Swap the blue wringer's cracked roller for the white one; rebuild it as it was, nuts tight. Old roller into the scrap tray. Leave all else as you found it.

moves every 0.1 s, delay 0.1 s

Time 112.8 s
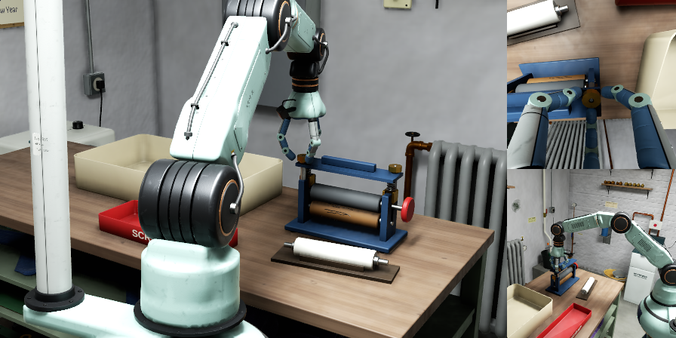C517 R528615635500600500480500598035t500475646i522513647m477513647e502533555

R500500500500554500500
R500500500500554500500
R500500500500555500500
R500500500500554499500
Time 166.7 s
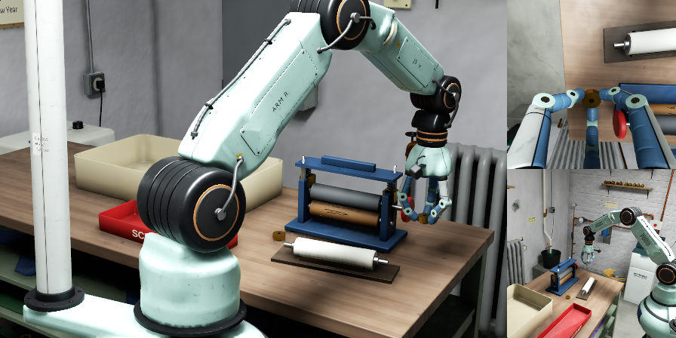C517 R587634584499600499456500590023t500480646i517511646m484511646e530529533

R500542500500536499500
R499537500500526500500
R500530500500515500500
R500521500
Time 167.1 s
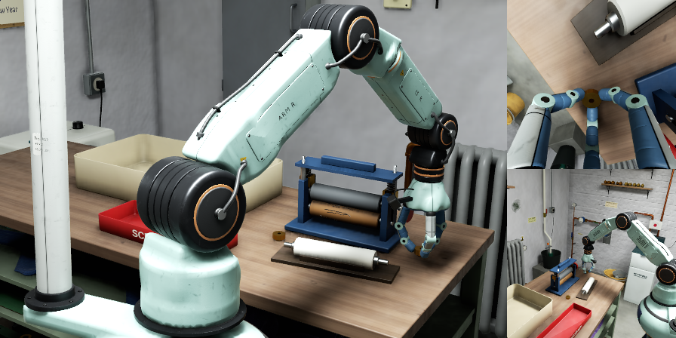C517 R587652584499600499499501600023t500480646i517511646m484511646e535538538

R499512500501502499500
R500505500
R500501500500500500500
R500500500i484491492m515493492
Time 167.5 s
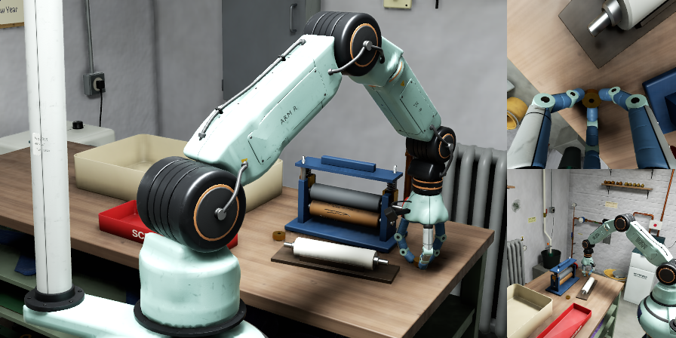C517 R587656584500600500503500600023t500480646i517511646m484511646e536541539

hold
Rt500509496i488493494m512494494
Rt500503499i496498498m504498498
Rt500499500i501500500m499501500
Rt500497500i503501500m498502500
Rt500495500i504502500m496502500
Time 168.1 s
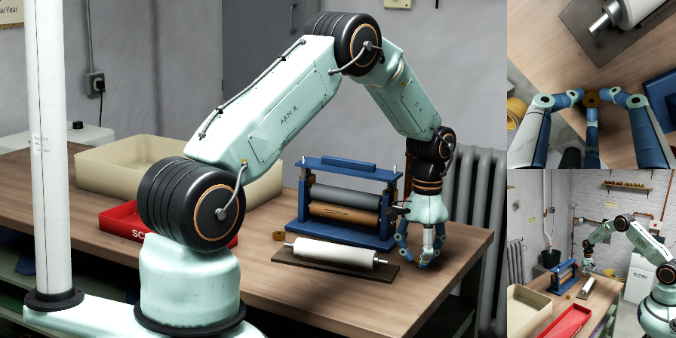C517 R587656584500600499503501600026t500479646i518512646m483511646e536541539

Rt500492500i507503500m492504500
Rt500494500m493503500
Ri504501500
R500498500m498500500
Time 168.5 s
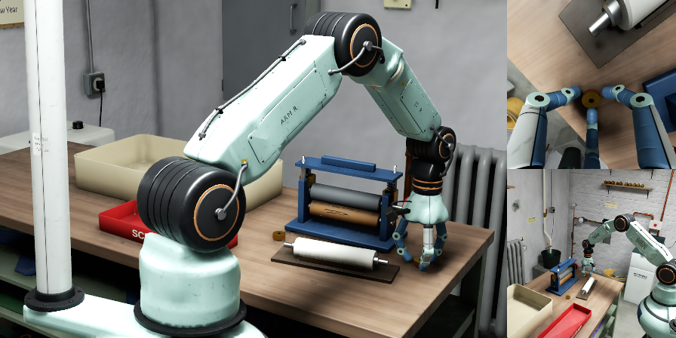C517 R587657584500600499503501600039t500472646i524514646m477514646e536541539

R500489500
R500477500
R500465500t500500501
R500455501
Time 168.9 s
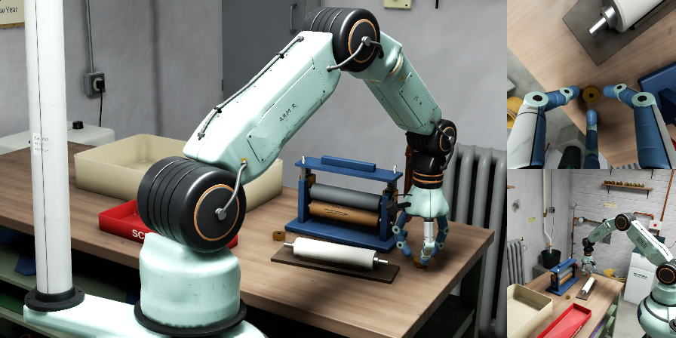C517 R587650584500600500503500600042t500471646i525514646m475515646e534536537

R498450503
R496451506
R490455514
R484459522
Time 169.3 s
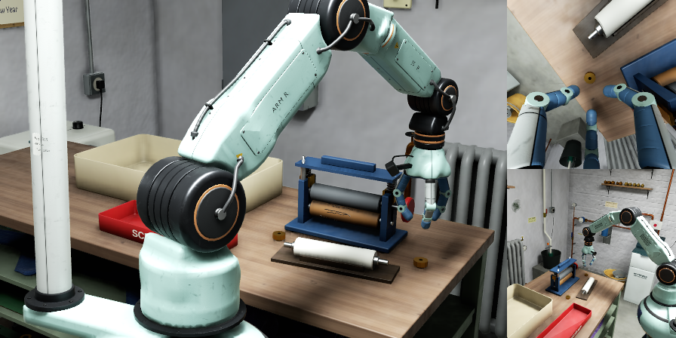C517 R586630585500600500503500600042t500471647i525514646m475515646e529529533

R478467529500503500500
R475474534500506500500
R472479538500511500500
R472483538500515500500
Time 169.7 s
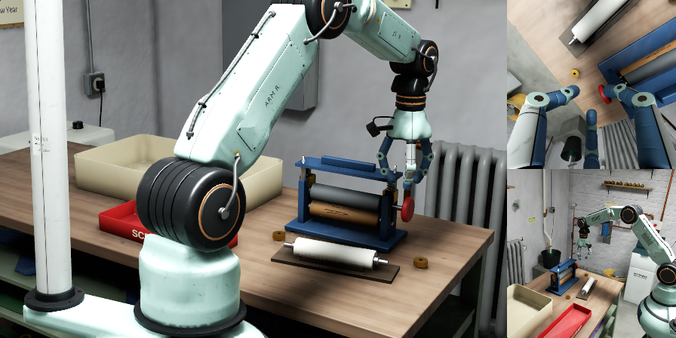C517 R577615597500600500508500600042t500471647i525514646m475515646e522525536

R471483538500517501500
R471483539500518501500
R472484539500518500500
R473488536501516500500
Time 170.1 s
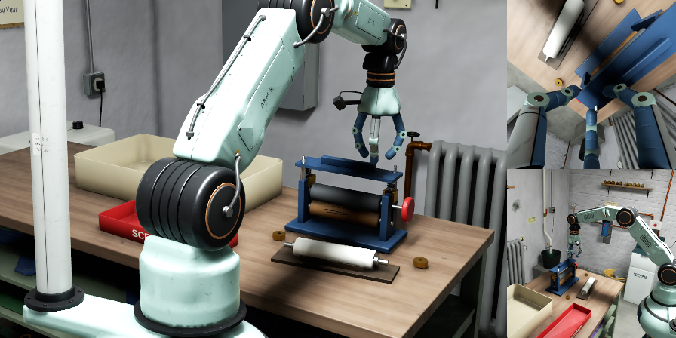C517 R564607614499600499533501595042t500471647i525514646m475515646e517529544

R477495529501513500500
R485502520500510500500
R493503511
R498501503
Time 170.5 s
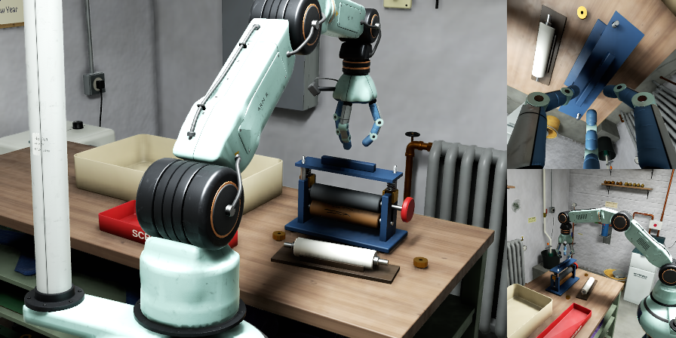C517 R554604627500600499552501585042t500471647i525514646m475515646e514535552

R500500499501500500500
R500500499
hold
R500502500
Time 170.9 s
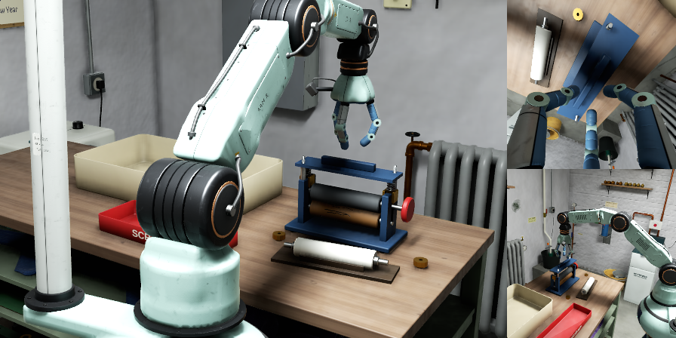C517 R554604627500600500552500585042t500471647i525514646m475515646e513535551

R500508500
R500515500
R500520500
R500520500
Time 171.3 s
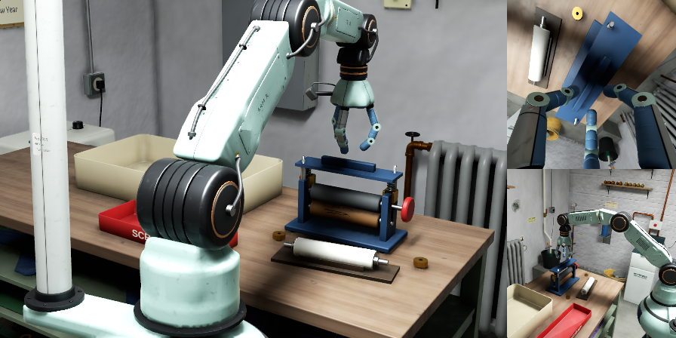C517 R553609628500600500552500585042t500471647i525514646m475515646e514535552

R500517500
R500512500
R500506500
hold
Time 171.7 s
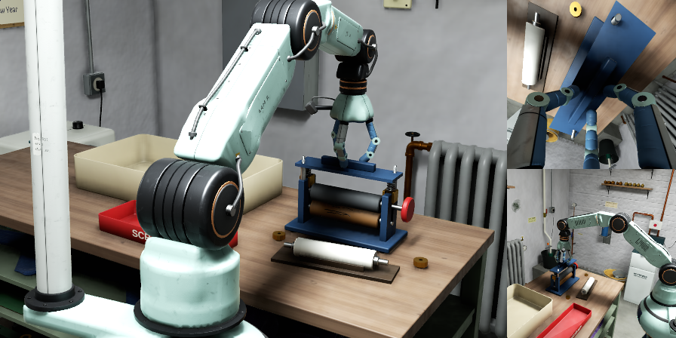C517 R554615628500600500552500585042t500471647i525514646m475515646e514536552

R500500500
hold
Rt500507500i496498501m503498501
hold
Rt500507500m503498501
Ri496498501m504498501
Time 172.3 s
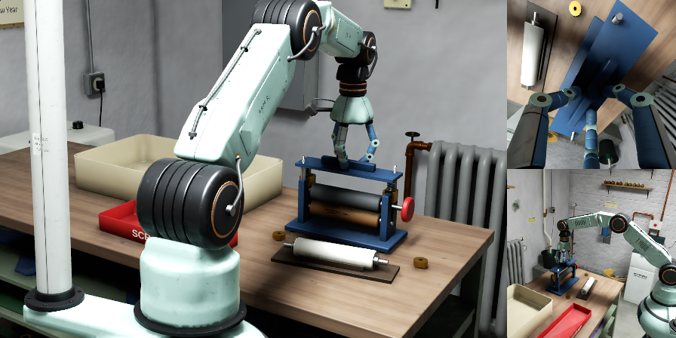C517 R554616628500600500552500585034t500477647i522513647m477513647e514536552

Ri496498501m504498501
hold
Ri496498501m504498501
Ri496498501m504498501
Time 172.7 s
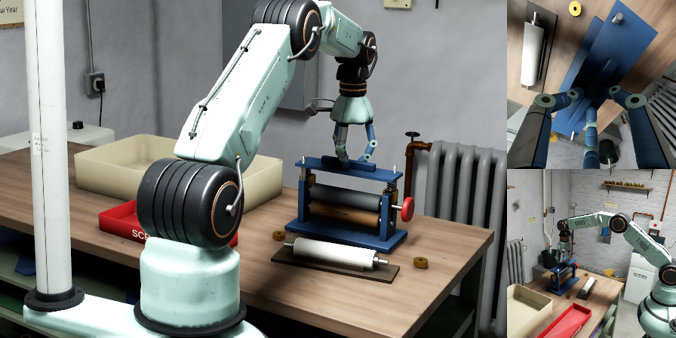C517 R554616628500600500552500585027t500479647i519511648m481511648e514536552

Ri496498500
Ri495497499m505497499
Ri494496498m506496498
Ri494496498m506496498
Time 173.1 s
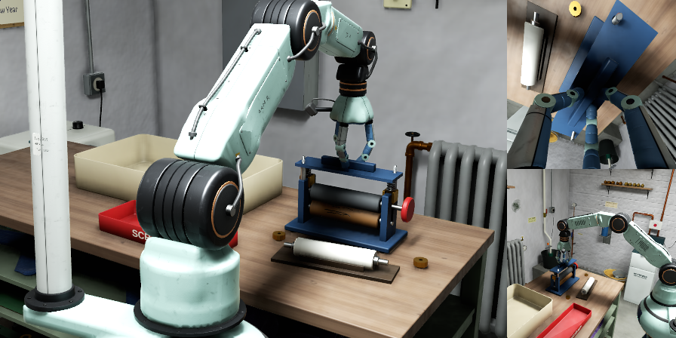C517 R554616628500600500552500585022t500479647i515509649m484509649e514536552

Ri494496498m506496498
Rt500501500i498498499m507496499
Ri498498499m502498499
Rt500517492i481488487m518488487
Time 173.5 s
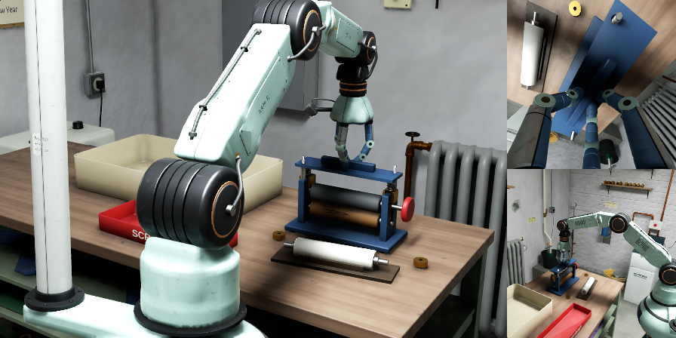C517 R554616628500600500552500585015t500478647i510507648m490507647e514536552

Rt500531481i465479467m532479468
Rt500540471i460475452m539475453
Rt500539471i462476454
Rt500537473i463476455
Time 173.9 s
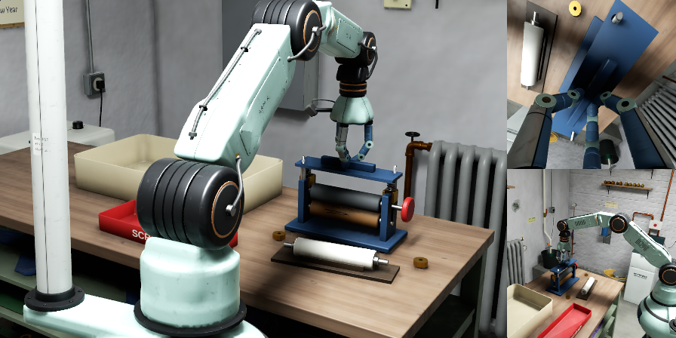C517 R554616628500600500552500585006t500481646i505505644m495505645e514537552

Rm537476455
hold
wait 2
R500498500
R500497500
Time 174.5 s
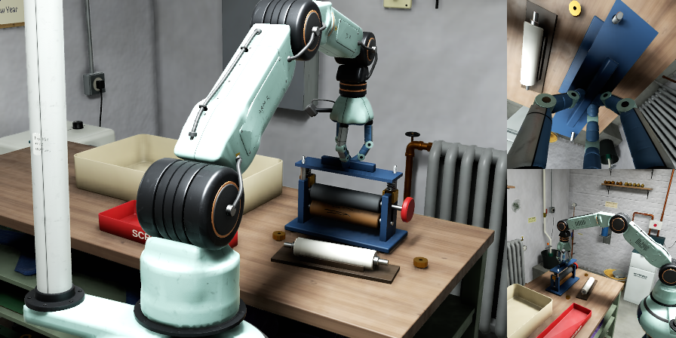C517 R554616628500600500552500585006t500482645i504506644m495506645e514537552

hold
hold
hold
R500489499
R499480500
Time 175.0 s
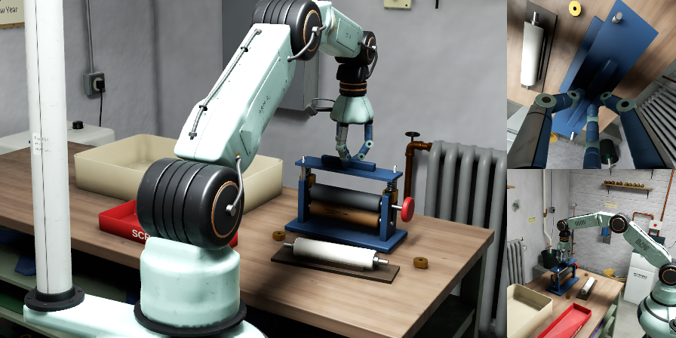C517 R554616628500600500552500585006t500482645i504506644m495506645e514537552

R494476501500495500500
R486477504500488500500
R470482510500479500500
R453490515499472501500
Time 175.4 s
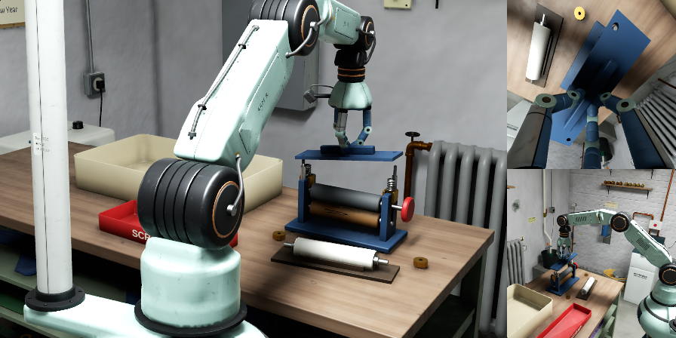C517 R552607628500600500545500589006t500482645i503506644m494505645e512534551

R441498518499468501500i469475459m542477453
R437503521500466501500i476477465m547480451
R438503521500465502500t500531478i490488486m552481448
R440508518499465502500t500521484i508504517m537475454
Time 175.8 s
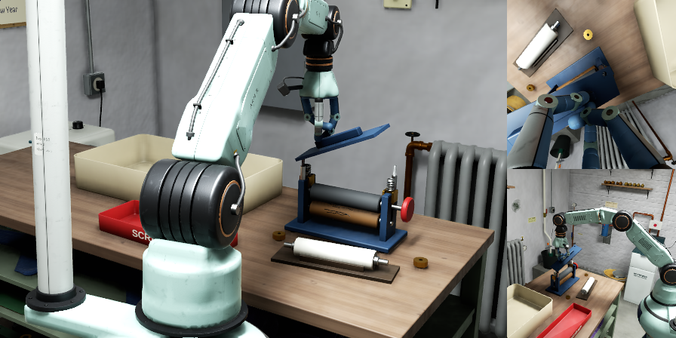C517 R533603634501600501501499600013t500495638i472485611m496506644e503531553

R452516515500466501500t500513492i511506522m518476473
R462525511500468501500t500482514i533520537m472505528
R478519507500480501500t500488513i529520532m471506526
R494506502t500490512i530521528m472505522
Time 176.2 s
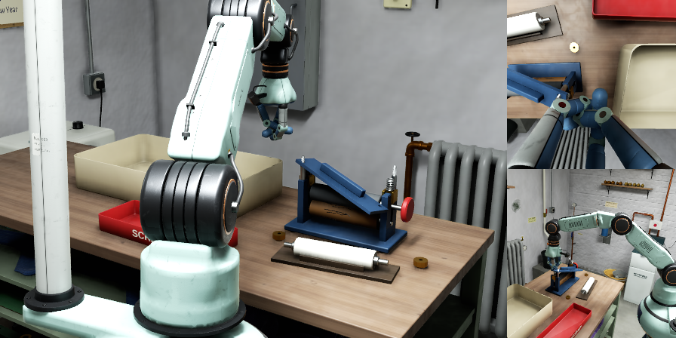C517 R510610641500600500450500587026t500506634i474481618m525497624e494533558

Ri519515515m485499508
R501500499500500500500
hold
hold
